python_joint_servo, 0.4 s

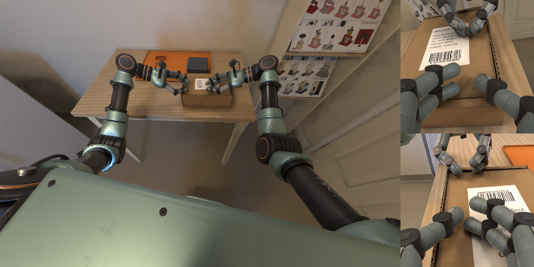R joints 52 -11 56 61 -98 14, 611 75 102, -13 91 -40, 99 16 3, 2, tips 0 -12 145, 12 10 146, -12 3 143. L joints 32 25 89 84 -91 18, 593 185 100, 25 -86 -44, -96 -15 -25, 15, tips 0 17 145, 12 -15 147, -12 -16 146. Torso joints 531. Base. Head 12 58. Camera 117 14 498, 52 11 -85, 21 -98 0
right.servo_j([0.900, -0.192, 0.971, 1.064, -1.718, 0.241])
right.gripper.move(0.002)
right.move_thumb(0.000, -0.012, 0.145)
right.move_index(0.012, 0.010, 0.146)
right.move_middle(-0.012, 0.003, 0.143)
left.servo_j([0.552, 0.430, 1.545, 1.468, -1.584, 0.311])
left.gripper.move(0.015)
left.move_thumb(0.000, 0.017, 0.145)
left.move_index(0.012, -0.015, 0.147)
left.move_middle(-0.012, -0.016, 0.146)
torso.move(0.531)
base.move(0.000, 0.000, 0.000)
head.move(0.210, 1.012)

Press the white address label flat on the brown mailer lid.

right.servo_j([0.902, -0.276, 0.912, 1.028, -1.645, 0.232])
right.gripper.move(0.004)
right.move_index(0.012, 0.011, 0.147)
right.move_middle(-0.012, 0.009, 0.147)
left.servo_j([0.553, 0.417, 1.520, 1.445, -1.599, 0.307])
left.move_index(0.012, -0.016, 0.147)
left.move_middle(-0.012, -0.015, 0.147)
torso.move(0.530)
